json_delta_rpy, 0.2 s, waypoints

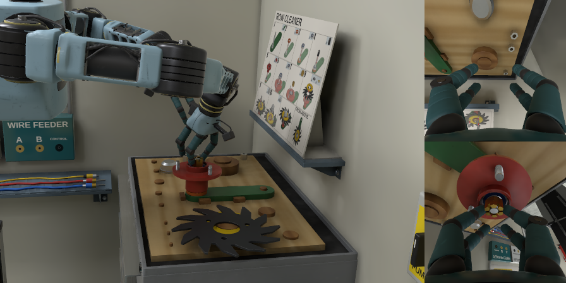R 427 50 132, -23 30 -92, -79 -61 0, 24, tips 18 -21 132, 19 18 132, -19 17 131, -19 -17 131. L 453 273 177, 43 -1 -90, 1 100 0, 53, tips 18 35 131, 19 -35 131, -19 -34 131, -19 34 131. Base. Camera 217 -1198 563, 19 93 -30, 98 -19 4

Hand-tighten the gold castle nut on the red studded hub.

{"right": {"position": {"x": -0.2, "y": -0.2, "z": -0.2}, "rotation": {"roll": -0.1, "pitch": -0.1, "yaw": 0.1}, "grip": 0.08, "thumb": {"thumb_x": 0.0, "thumb_y": 4.5, "thumb_z": -1.5}, "index": {"index_x": 0.0, "index_y": -5.3, "index_z": -2.1}, "middle": {"middle_x": 0.0, "middle_y": -4.0, "middle_z": -1.5}, "ring": {"ring_x": 0.0, "ring_y": 4.0, "ring_z": -1.5}}, "left": {"position": {"x": -0.4, "y": -0.6, "z": 0.3}, "grip": 0.47, "thumb": {"thumb_x": 0.0, "thumb_y": -0.2, "thumb_z": 0.0}, "index": {"index_x": 0.0, "index_y": -0.2, "index_z": -0.1}, "middle": {"middle_x": 0.0, "middle_y": -0.1, "middle_z": 0.0}, "ring": {"ring_x": 0.0, "ring_y": 0.0, "ring_z": 0.1}}}
